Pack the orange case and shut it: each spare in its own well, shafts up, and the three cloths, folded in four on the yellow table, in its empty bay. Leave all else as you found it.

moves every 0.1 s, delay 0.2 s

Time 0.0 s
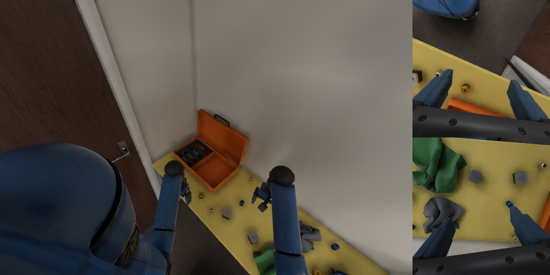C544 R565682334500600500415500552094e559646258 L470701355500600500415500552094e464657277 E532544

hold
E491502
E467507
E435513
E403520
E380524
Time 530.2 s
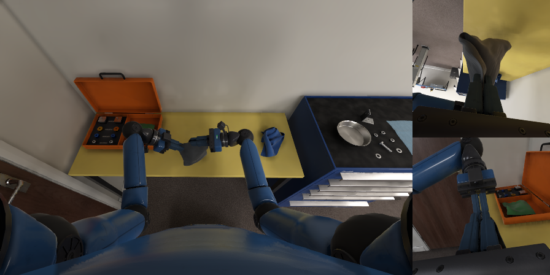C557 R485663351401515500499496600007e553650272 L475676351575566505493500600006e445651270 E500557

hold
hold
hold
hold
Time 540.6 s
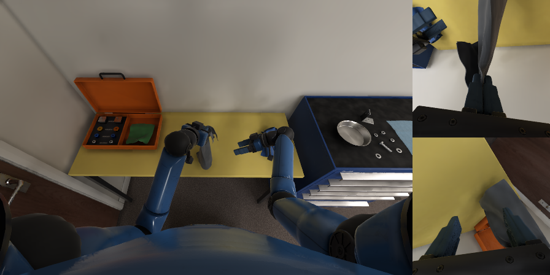C557 R541692359420561504461454420072e566647280 L501647357533565569410500543006e453653257 E500557

R505510503514490496500 L513499501500488500500
R505510503514490496503 L513499501500489501500
R504510503513491497500 L512500501499489501500
R504509503512492497500 L510500501499490500500
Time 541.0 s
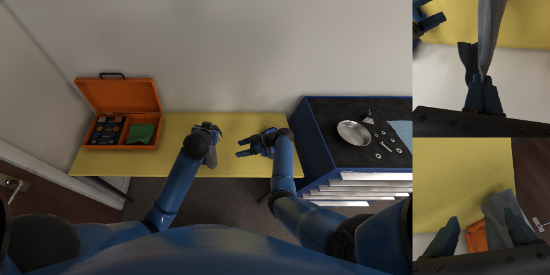C557 R544697361423564506474478406076e566647281 L507647358518565574403501523006e458652261 E500557

R504507503510493498500 L506500501500494500500
R502504502507495498500
R501502501504498499500
L499499499
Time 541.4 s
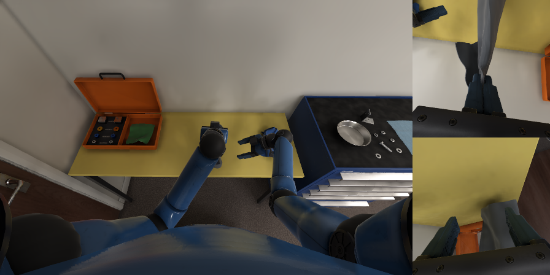C557 R545701362425566508485495401079e567646282 L511647359508566575401500510006e463651264 E500557

hold
hold
hold
hold
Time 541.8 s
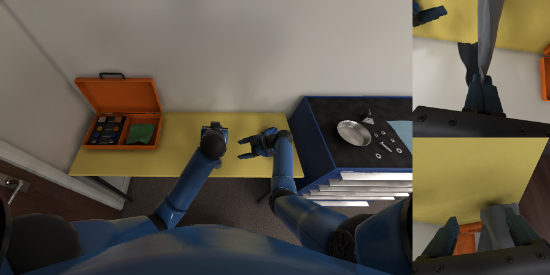C557 R546702362425566509488500401079e567647282 L511647359507566575400500510006e463651264 E500557

hold
hold
hold
hold
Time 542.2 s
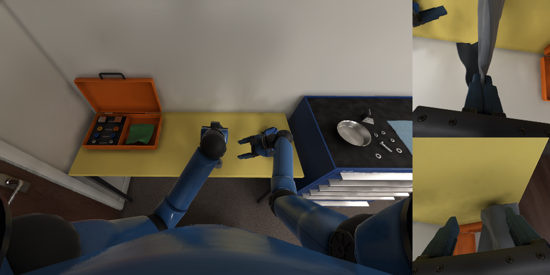C557 R546702362425566509488500401079e567647282 L511647359507566575400500510006e463651264 E500557

hold
hold
hold
hold
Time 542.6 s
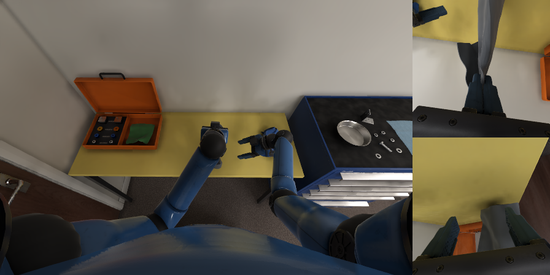C557 R546702362425566509488500401079e567647282 L511647359507566575400500510006e463651264 E500557

hold
hold
hold
hold
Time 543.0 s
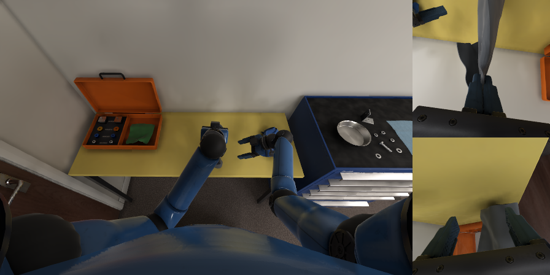C557 R546702362425566509488500401079e567647282 L511647359507566575400500510006e463651264 E500557

hold
hold
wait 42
L499505505
L498511510
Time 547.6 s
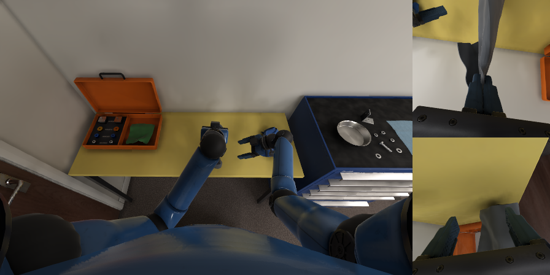C557 R546702362425566509488500401079e567647282 L511647359507566575400500510006e463651264 E500557

L495513511500500499500
L492512510
L488511507500499498500
L483509503500498496500
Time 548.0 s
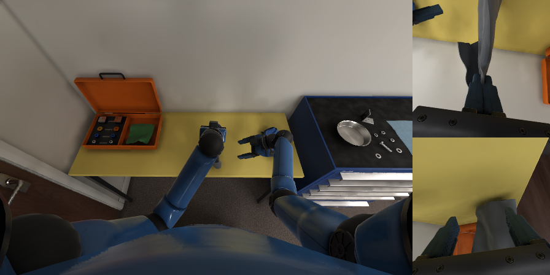C557 R546702362425566509488500401079e567647282 L510652363508566575400501509006e462651264 E500557

L481507501500498495500
L480508501500498496500
L481509502500498496500
L482509501500498496500
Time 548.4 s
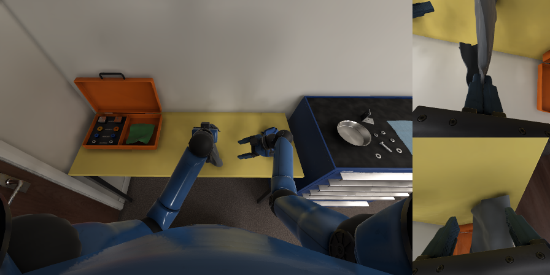C557 R546702362425566509488500401079e567647282 L503656364510566575400506507006e458652261 E500557

L482510501500498496500
L482512500499498496500
L483512500499499496500
L483512500499499497500
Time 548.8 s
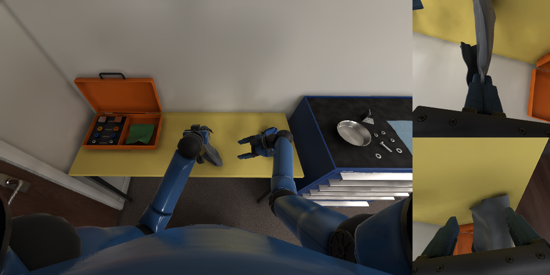C557 R546702362425566509488500401079e567647282 L494660365511565575401513504006e453653257 E500557

L483513500499499497500
L483513500499499496500
L483512500499498496500
L484513499499498497500
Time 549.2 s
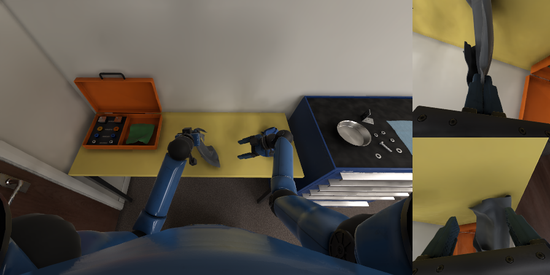C557 R546702362425566509488500401079e567647282 L487666365514566574402518503006e450654252 E500557

L484513499499499497500
L484514500499499496500
L484514500500499496500
L485514499500500497500
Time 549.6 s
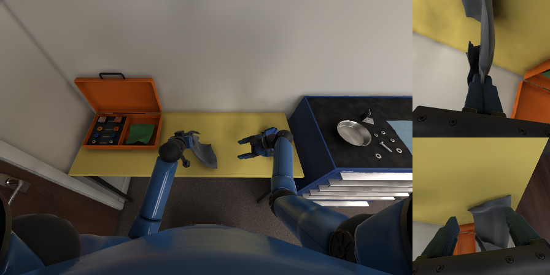C557 R546702362425566509488500401079e567647282 L479672365516566573403524500006e449654248 E500557

L486515499499500497500
L486515499499500496500
L485515499499500496500
L486515500500500496500
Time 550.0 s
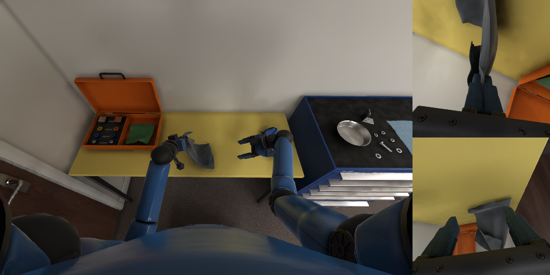C557 R546702362425566509488500401079e567647282 L474678365519566573404528500006e448654245 E500557

L486515500500500496500
L486515499499500496500
L486516499499501496500
L486516499499501497500
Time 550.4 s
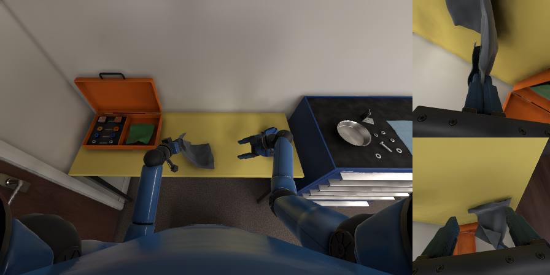C557 R546702362425566509488500401079e567647282 L467685365524565572406534500006e448654243 E500557

L486515499499500497500
L486515500499500496500
L486515499499500496500
L487514499500500497500
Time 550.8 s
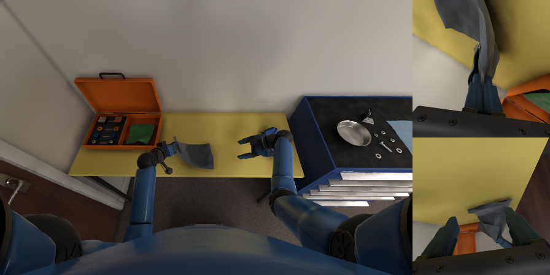C557 R546702362425566509488500401079e567647282 L460693364528565571408540500006e449654243 E500557

L489512499500500497500
L490511499499500496500
L491511499499500496500
L491511499500500496500
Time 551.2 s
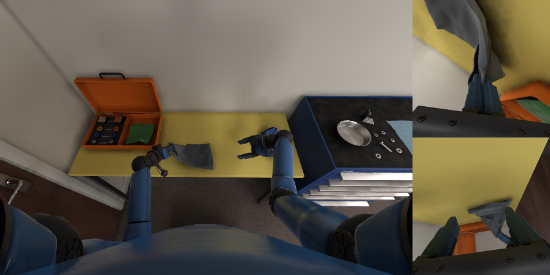C557 R546702362425566509488500401079e567647282 L455699364532563570411545500006e449654244 E500557

L491510499500500497500
L491510499499500497500
L491511498499501496500
L490511498499501496500
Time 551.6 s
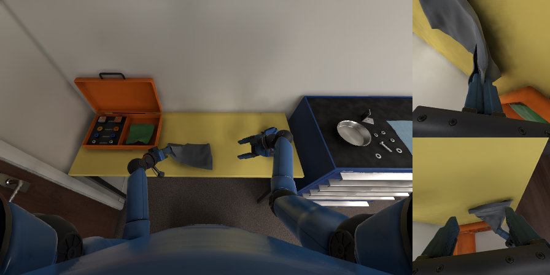C557 R546702362425566509488500401079e567647282 L451704364536562570414550500006e449654246 E500557

L490511499499500497500
L491511499500500497500
L491511499500500496500
L491511499499500496500
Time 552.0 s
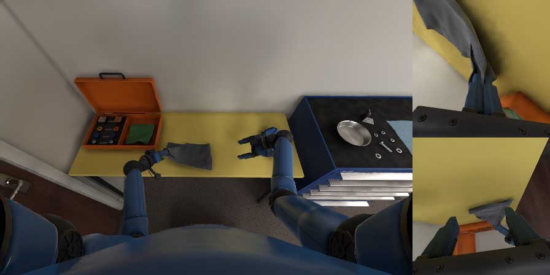C557 R546702362425566509488500401079e567647282 L447708363540561569416555500006e448654249 E500557

L491510499499500497500
L493508499500500497500
L496504499
hold
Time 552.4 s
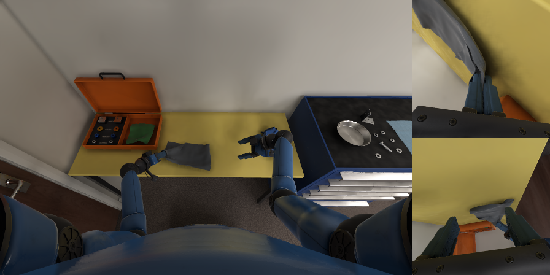C557 R546702362425566509488500401079e567647282 L443714363543559568420560500006e447654252 E500557

L500500500
hold
hold
hold
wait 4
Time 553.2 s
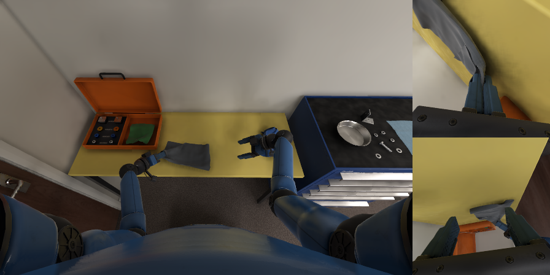C557 R546702362425566509488500401079e567647282 L442714363544558568420560500006e446653253 E500557

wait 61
R494500497500499497500 L500500500500500500516
R488500494499499493497
R484500493499499491500
R483501493500498491500 L499499499
R482501492500498491500 L497496495
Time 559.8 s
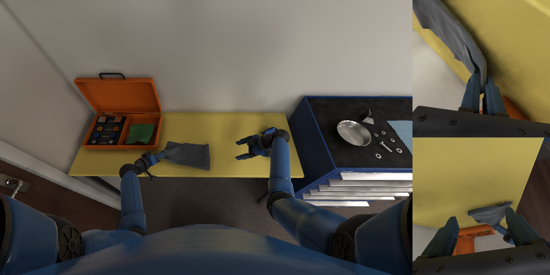C557 R542702361430571508489500401079e565648280 L442715363544558568420560500019e446653253 E500557

R483501492499499491496 L494492491
R483501492499499491500 L493490489
R483500492500498491500 L493491488
R483500492500498490500 L494492490
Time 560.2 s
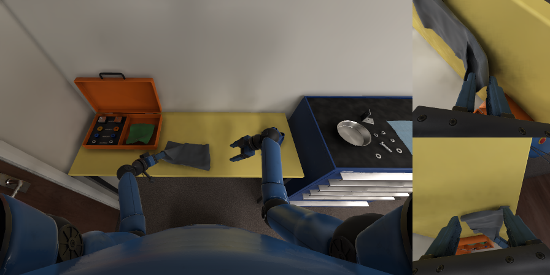C557 R536703358439579506491501400072e560650275 L441713361544558568420560500022e447654251 E500557

R483500492499498490496 L495492492500501500503
R483500493499498491500 L496493493500505503500
R483501493499498491500 L497495494501508506504
R483501492499499491500 L499496496502510508500
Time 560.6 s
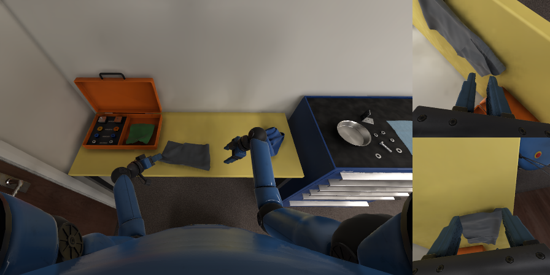C557 R527703354453588504495501400068e556651272 L438709356545558568420560501022e449654248 E500557

R483500492499499491495 L501497497502512509500
R484500493500498490500 L502497498502513509500
R484500493500498490500 L502498498502512509503
R483500493499499491500 L501498498502512509500
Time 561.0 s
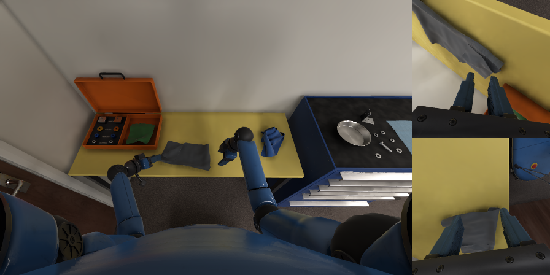C557 R520703350467594502497501400063e553651271 L438707354548563562414549517026e448654249 E500557

R483499493499499491497 L501497498502512508500
R486499493499498492500 L501497498502512509500
R489500495500499494500 L501498497502513509504
R494500497500500497500 L500498497502513509500
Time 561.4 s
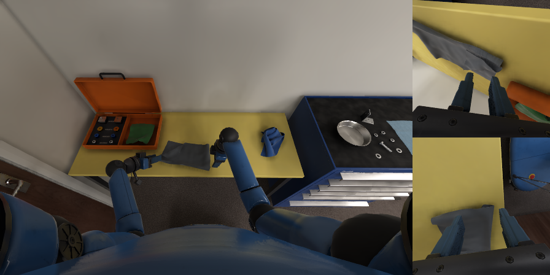C557 R512703347481598501499500400060e549650271 L438706353550567555413537534029e447654251 E500557

L500497498502512509500
L501497498502512509500
L501498498502512509504
L501498498502512509500
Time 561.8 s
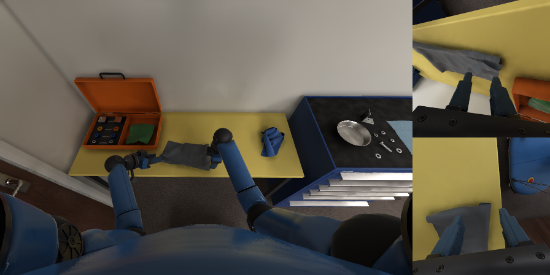C557 R510703346485599500500500400060e548650272 L438705352550572548417525549033e446653253 E500557

L500498498502512509500
L500498498502512509500
L500497498502512509504
L501497498502513509500
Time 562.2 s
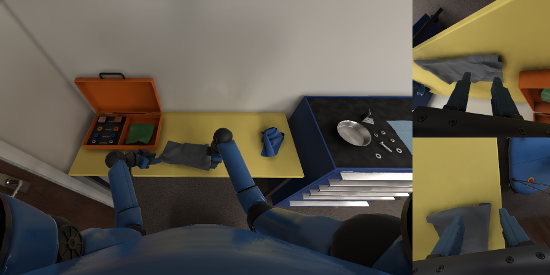C557 R510703346485599500500500400060e548650272 L438704351548578541425512565037e445653255 E500557

L502498498501513508503
L505499497499512508500
L507500498498512509503
L508500498497513508500
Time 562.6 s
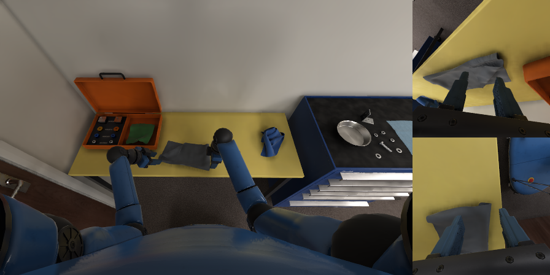C557 R510703346485599500500500400060e548650272 L439703350544584533440500580044e445653257 E500557

L508500498497513508503
L508500498497512508500
L508500498497512508503
L507500498497513509500
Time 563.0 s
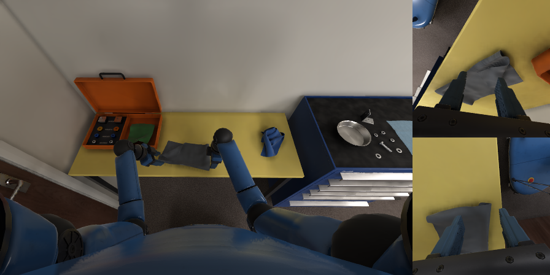C557 R510703346485599500500500400060e548650272 L443704349538590521457497590050e445653260 E500557

L507499498497513509503
L508499498497512508500
L508500498497512508503
L507500498497513508500
